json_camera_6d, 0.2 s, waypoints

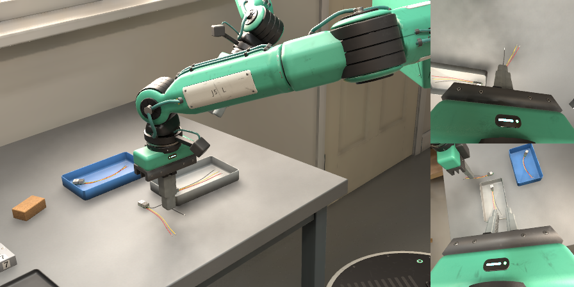R 0 -75 1338, -50 87 -4, -60 -31 74, 17. L -90 112 1184, 3 90 42, -77 29 -56, 0. Camera 631, -5 -91 -42
{"right": {"position": [0.000, -0.075, 1.338], "rotation": [-0.631, -0.389, -0.671, -0.596, -0.310, 0.740], "gripper": 0.017}, "left": {"position": [-0.090, 0.112, 1.184], "rotation": [0.632, 0.309, -0.710, -0.774, 0.293, -0.561], "gripper": 0.000}}

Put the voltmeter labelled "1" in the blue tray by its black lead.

{"right": {"position": [0.000, -0.074, 1.338], "rotation": [-0.632, -0.388, -0.671, -0.596, -0.310, 0.741], "gripper": 0.017}, "left": {"position": [-0.101, 0.089, 1.181], "rotation": [0.632, 0.309, -0.711, -0.774, 0.294, -0.561], "gripper": 0.000}}
